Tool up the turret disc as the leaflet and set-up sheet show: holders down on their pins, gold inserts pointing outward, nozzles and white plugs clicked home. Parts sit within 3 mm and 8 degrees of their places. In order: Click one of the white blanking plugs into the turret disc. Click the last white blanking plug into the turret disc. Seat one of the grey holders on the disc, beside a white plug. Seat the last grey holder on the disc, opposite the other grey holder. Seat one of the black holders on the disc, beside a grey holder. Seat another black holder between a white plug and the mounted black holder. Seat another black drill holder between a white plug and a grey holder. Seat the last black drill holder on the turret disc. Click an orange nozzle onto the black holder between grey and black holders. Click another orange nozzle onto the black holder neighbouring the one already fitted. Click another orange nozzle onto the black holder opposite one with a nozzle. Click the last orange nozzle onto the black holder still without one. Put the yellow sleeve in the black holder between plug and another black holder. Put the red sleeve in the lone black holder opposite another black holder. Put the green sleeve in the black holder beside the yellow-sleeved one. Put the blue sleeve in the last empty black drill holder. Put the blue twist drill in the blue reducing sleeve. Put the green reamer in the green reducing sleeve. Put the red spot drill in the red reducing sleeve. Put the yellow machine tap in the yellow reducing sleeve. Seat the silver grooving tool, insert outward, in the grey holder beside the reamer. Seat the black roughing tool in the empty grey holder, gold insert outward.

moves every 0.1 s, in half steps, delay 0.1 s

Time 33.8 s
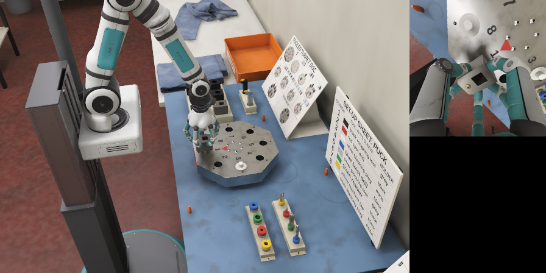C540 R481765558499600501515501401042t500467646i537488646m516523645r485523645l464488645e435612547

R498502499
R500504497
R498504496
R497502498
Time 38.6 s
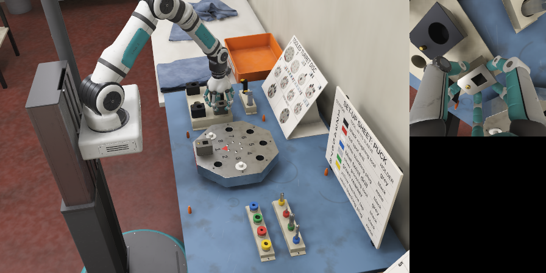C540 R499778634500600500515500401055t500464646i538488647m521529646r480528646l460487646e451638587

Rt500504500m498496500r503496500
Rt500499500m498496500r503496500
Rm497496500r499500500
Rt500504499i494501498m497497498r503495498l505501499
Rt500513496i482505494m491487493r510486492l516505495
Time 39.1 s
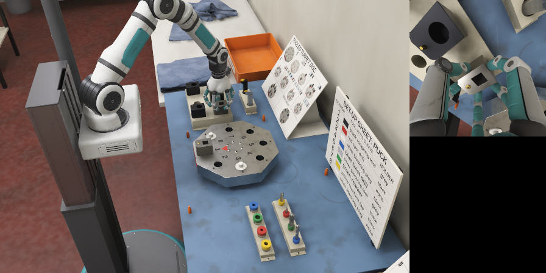C540 R499778634500600500515500401049t500465646i539488647m518525647r482526647l460487646e451638587

Rt500521492i472509488m485479487r516477486l526508490
Rt500522490i470509486m484477485r517475484l528509488
R498494499m486477486r514476485
R498478499m489477486
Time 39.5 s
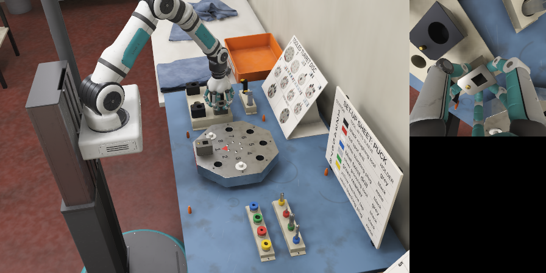C540 R499778634500600500515500401042t500468646i536489646m514524645r486524645l463489645e451638587

R498456499m490477487r512476486
R500434497m491477487r511476486
R499418494500498500500
R508418481500484500500
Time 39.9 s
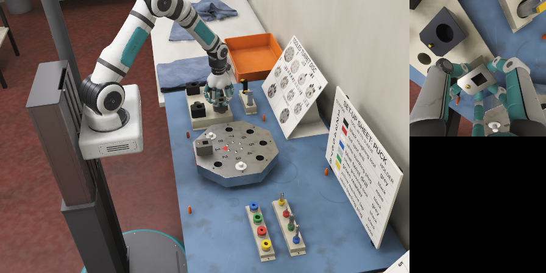C540 R499769634500600500516500401042t500468646i536489646m514523645r486523645l463489645e447632583

R521426466500468500500
R530448453500450500500m492477487r510475486l527507488
R532466447500436500500
R529482447500430500500
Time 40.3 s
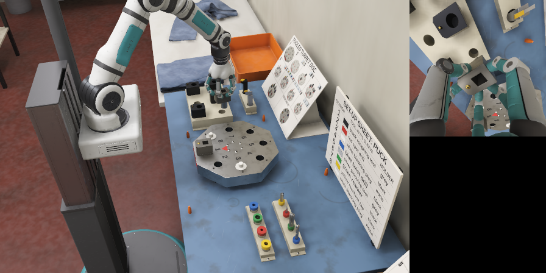C540 R504757626500600500543500410042t500467646i536489646m514523645r486523645l463488645e446626576

R529486452500428500500
R528488453500426500500t500522489i471509486m493476487r509475486
R528488453500426500500
R526490452500426500500
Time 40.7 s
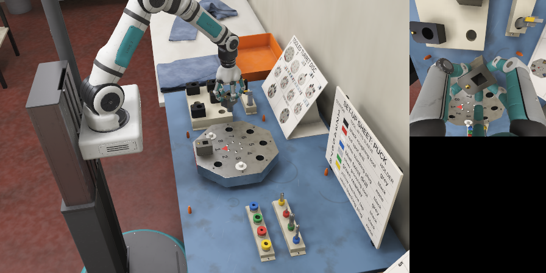C540 R511756616500600500584500445042t500467646i536489646m514523645r486523645l463488645e448626571

R526490452500426500500m494476488r508475486l527508488
R528488453500428500500
R528488453500428500500
R528488453500426500500m495476488r507475487
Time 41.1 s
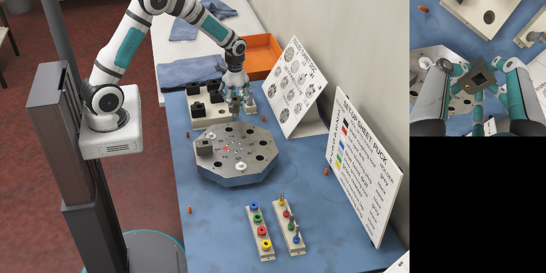C540 R517756607500600500600500497042t500467646i536489646m514523645r486523645l463488645e451626567

R526490452500426500500
R526488452500426500500
R526488452500428500500
R528488453500428500500i471510486m496476489r506475487
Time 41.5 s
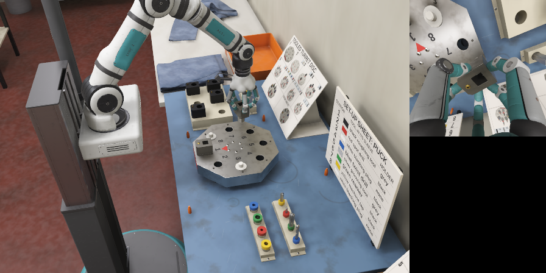C540 R523755597500600500587500550042t500467646i536489646m514523645r486523645l463488645e453626563

R528490453500426500500
R528488453500426500500
R526488452500426500500m497476489r505474487
R527488451500426500500
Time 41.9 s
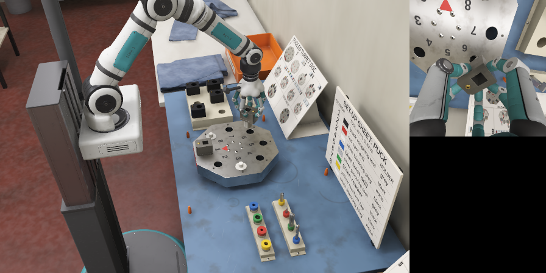C540 R530754587500600500548500588042t500467646i536489646m514523645r486523645l463488645e456627558

R530490450498428499500
R535492444498434499500i470510485m498475488r504475487
R535498439500444500500
R529506447500462500500
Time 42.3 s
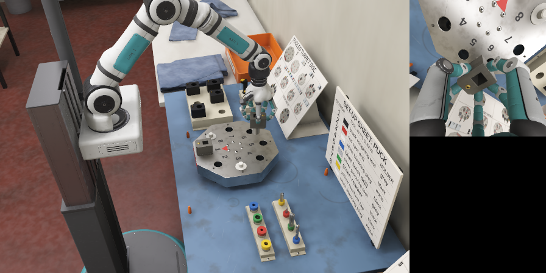C540 R537754576500600500498500600042t500467646i536489646m515523645r486523645l463488645e460629554

R518514464500482500500
R507508483498494499500m499475489r503475488l527509487
R502498494500498497500
hold
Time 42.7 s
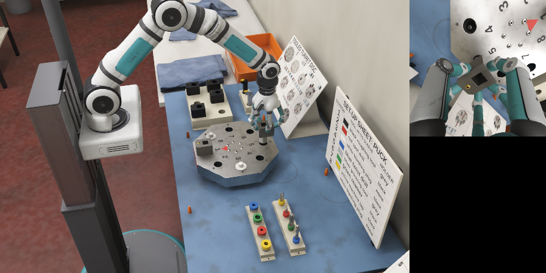C540 R541758570500600500485500599042t500467646i536489646m515523645r485523645l463488645e463631552

R497490498
hold
R497494498t500523488i470511485m500475489r502474488
R496498499497500500500
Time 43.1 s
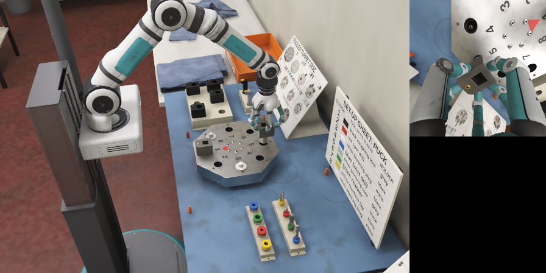C540 R541758570500600500485500599042t500467646i536489646m515523645r485523645l463488645e463631552

R496500499
R497502498
R498502496
R498502496
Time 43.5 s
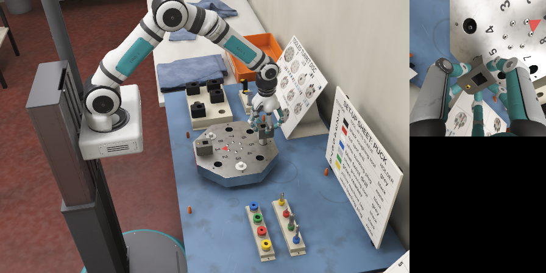C540 R541760570500600499485501599042t500467646i536489646m515523645r485523645l463488645e464632553

R498502499
R498502499
R497502498m501476490r501474488l528509487
R497504498
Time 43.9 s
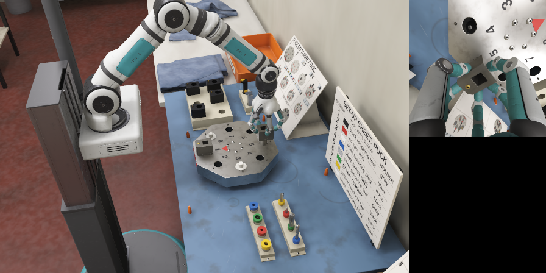C540 R541763570500600499485501599042t500467646i536489646m515523645r485523645l463488645e465633553

R498504496
R500502497
R498502499
R497502498
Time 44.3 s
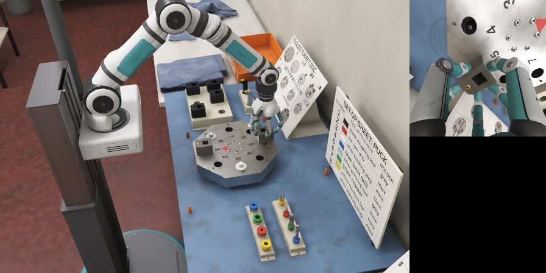C540 R541765570500600499485501599042t500467646i536489646m515523645r485523645l463488645e466635553

R497502498
R498502496
R498504499
R498504499
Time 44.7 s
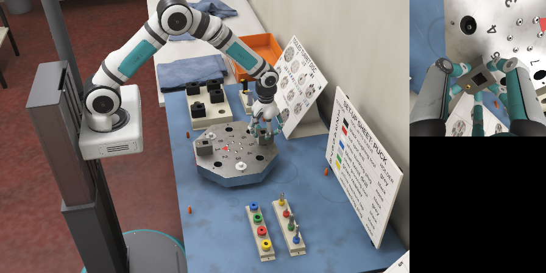C540 R541768570500600499485501599042t500467646i536489646m515523645r485523645l463488645e467636554

R498502499r500474489
R498500496
R498498496
hold
